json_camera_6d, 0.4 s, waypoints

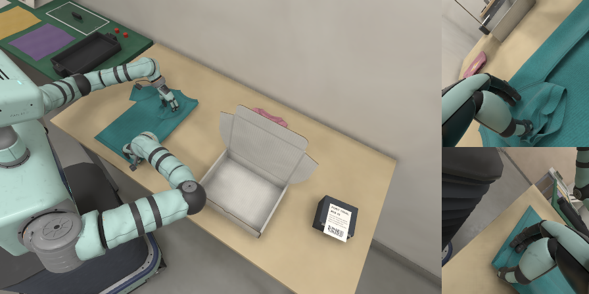R -353 50 1048, -5 55 83, -83 -48 27, 36, tips 13 15 104, 18 64 105, 3 64 105. L -240 -184 1205, -4 55 83, -83 -48 27, 35, tips 12 -16 104, 18 -64 106, 3 -64 106. Base. Camera 1745, 5 -55 -84
{"right": {"position": [-0.353, 0.050, 1.048], "rotation": [-0.554, 0.681, -0.480, -0.831, -0.484, 0.273], "gripper": 0.036, "thumb": [0.013, 0.015, 0.104], "index": [0.018, 0.064, 0.105], "middle": [0.003, 0.064, 0.105]}, "left": {"position": [-0.240, -0.184, 1.205], "rotation": [-0.553, 0.680, -0.481, -0.832, -0.482, 0.275], "gripper": 0.035, "thumb": [0.012, -0.016, 0.104], "index": [0.018, -0.064, 0.106], "middle": [0.003, -0.064, 0.106]}, "base": [0.000, 0.000, 0.000]}

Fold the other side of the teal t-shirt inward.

{"right": {"position": [-0.454, -0.016, 1.073], "rotation": [-0.554, 0.681, -0.479, -0.831, -0.485, 0.272], "gripper": 0.036, "thumb": [0.013, 0.015, 0.104], "index": [0.018, 0.064, 0.105], "middle": [0.003, 0.063, 0.105]}, "left": {"position": [-0.351, -0.261, 1.239], "rotation": [-0.575, 0.668, -0.472, -0.816, -0.502, 0.285], "gripper": 0.035, "thumb": [0.013, -0.016, 0.104], "index": [0.018, -0.064, 0.106], "middle": [0.004, -0.064, 0.105]}, "base": [0.000, 0.000, 0.000]}
